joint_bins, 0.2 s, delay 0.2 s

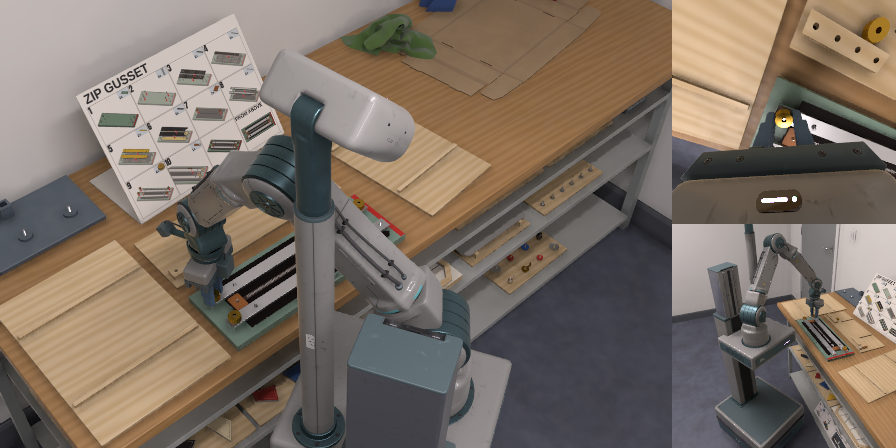R joints -105 33 -30 116 26 37 148, 137 447 46, 1 1 -100, 100 -1 1, 25. Torso joints 472. Base. Camera -816 -141 1379, 65 23 -72, 34 -94 0

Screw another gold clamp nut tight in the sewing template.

145 123 150 129 109 122 61 92 128 128 128 128
